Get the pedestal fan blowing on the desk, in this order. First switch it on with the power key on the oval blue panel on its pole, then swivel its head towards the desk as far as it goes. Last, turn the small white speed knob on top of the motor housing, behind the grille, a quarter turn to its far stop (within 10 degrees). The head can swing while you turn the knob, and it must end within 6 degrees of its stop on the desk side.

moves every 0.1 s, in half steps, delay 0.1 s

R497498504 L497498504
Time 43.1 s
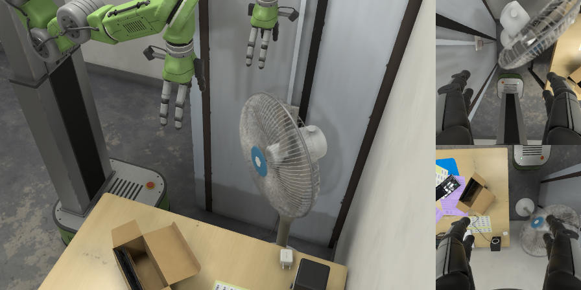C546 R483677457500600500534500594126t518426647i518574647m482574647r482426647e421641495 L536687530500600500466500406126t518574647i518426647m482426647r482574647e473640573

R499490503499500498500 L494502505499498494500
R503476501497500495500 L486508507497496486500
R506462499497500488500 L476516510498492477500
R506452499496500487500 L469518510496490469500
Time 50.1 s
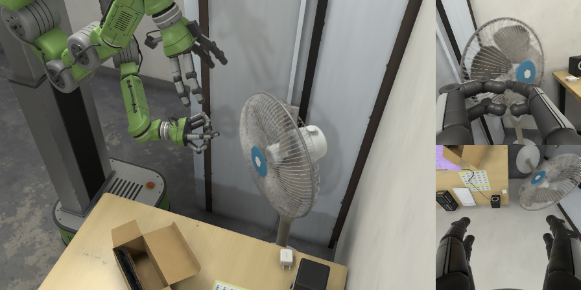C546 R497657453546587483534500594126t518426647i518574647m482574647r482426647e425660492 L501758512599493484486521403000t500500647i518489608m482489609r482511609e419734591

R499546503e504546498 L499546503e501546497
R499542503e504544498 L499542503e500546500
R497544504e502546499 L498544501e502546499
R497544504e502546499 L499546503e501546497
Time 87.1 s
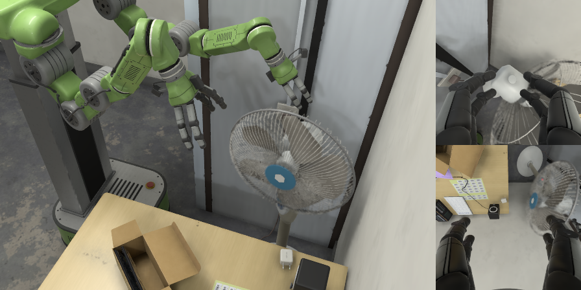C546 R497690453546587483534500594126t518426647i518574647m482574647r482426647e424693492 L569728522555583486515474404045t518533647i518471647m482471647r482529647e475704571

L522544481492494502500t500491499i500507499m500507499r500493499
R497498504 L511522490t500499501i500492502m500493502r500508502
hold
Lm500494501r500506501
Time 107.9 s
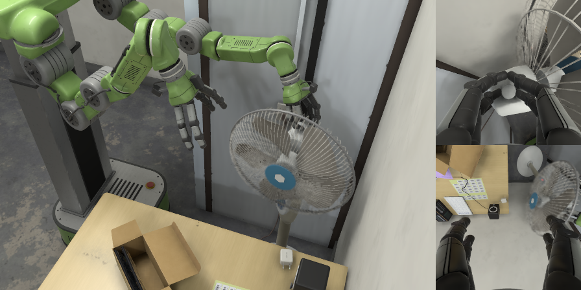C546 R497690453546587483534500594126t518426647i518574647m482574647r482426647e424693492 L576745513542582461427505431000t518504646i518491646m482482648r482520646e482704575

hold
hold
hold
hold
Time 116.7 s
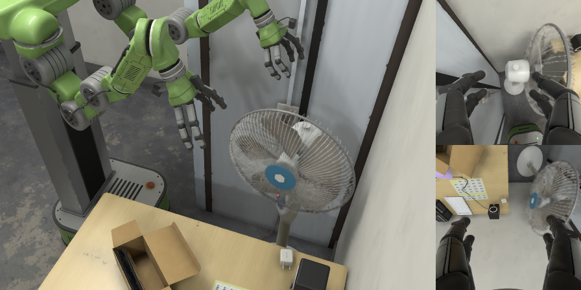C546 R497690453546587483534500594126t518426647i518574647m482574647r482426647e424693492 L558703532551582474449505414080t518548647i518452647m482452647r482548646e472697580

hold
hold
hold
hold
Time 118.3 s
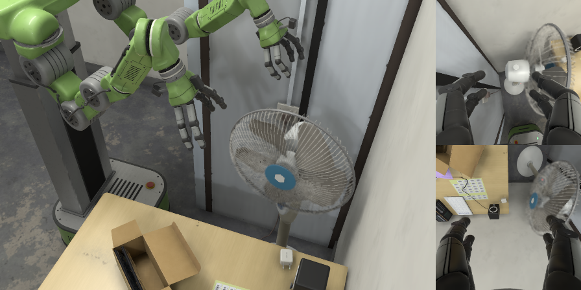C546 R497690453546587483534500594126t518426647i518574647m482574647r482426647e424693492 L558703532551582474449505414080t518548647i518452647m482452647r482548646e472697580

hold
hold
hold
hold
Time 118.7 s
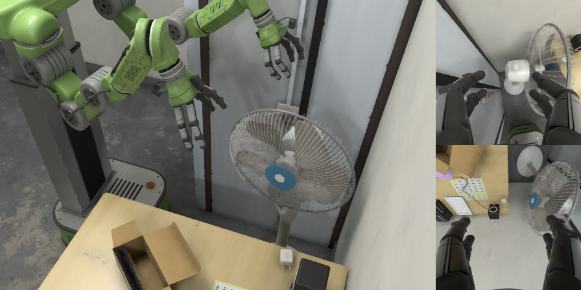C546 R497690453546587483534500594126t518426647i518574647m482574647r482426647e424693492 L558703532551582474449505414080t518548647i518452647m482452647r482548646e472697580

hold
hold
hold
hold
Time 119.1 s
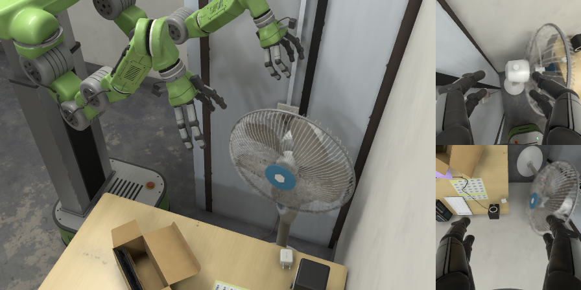C546 R497690453546587483534500594126t518426647i518574647m482574647r482426647e424693492 L558703532551582474449505414080t518548647i518452647m482452647r482548646e472697580

hold
hold
hold
hold
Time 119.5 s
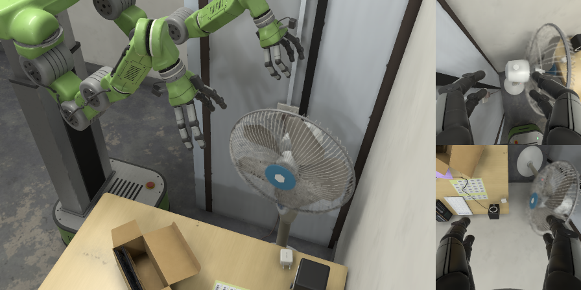C546 R497690453546587483534500594126t518426647i518574647m482574647r482426647e424693492 L558703532551582474449505414080t518548647i518452647m482452647r482548646e472697580

hold
hold
hold
hold
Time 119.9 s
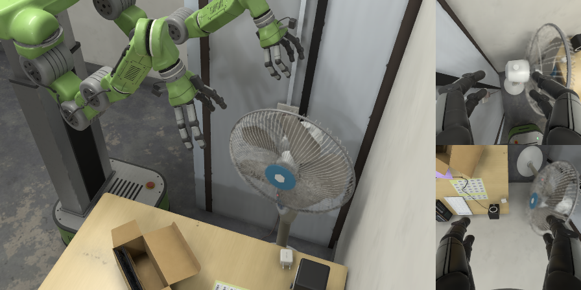C546 R497690453546587483534500594126t518426647i518574647m482574647r482426647e424693492 L558703532551582474449505414080t518548647i518452647m482452647r482548646e472697580

hold
hold
hold
hold
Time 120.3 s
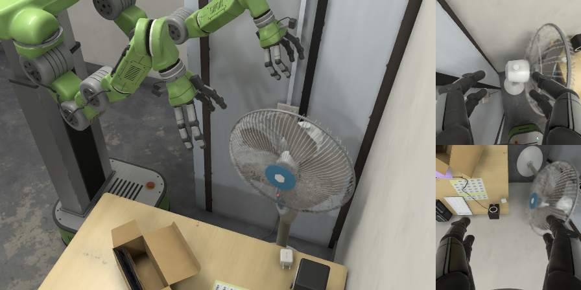C546 R497690453546587483534500594126t518426647i518574647m482574647r482426647e424693492 L558703532551582474449505414080t518548647i518452647m482452647r482548646e472697580

hold
hold
hold
hold
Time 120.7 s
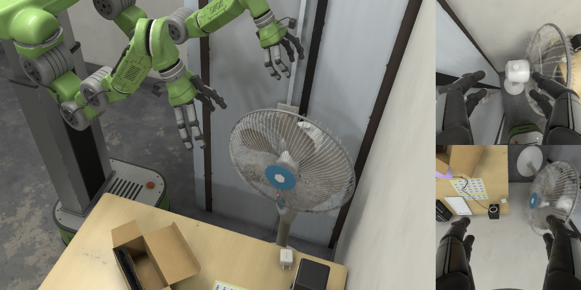C546 R497690453546587483534500594126t518426647i518574647m482574647r482426647e424693492 L558703532551582474449505414080t518548647i518452647m482452647r482548646e472697580

done
